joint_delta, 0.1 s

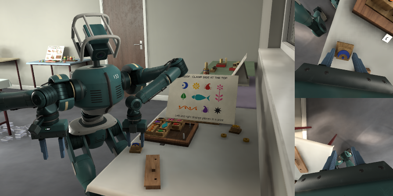R joints 111 69 -99 101 -81 99 -118, 430 -371 168, -1 0 -100, -50 -87 1, 46. L joints 108 16 -115 117 -82 64 49, 334 24 35, 0 -1 -100, 72 69 -1, 54. Torso joints 259. Base. Camera 1231 -543 580, -78 56 -29, 60 80 -4

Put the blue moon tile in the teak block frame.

L491497492498488493504500 B500500500
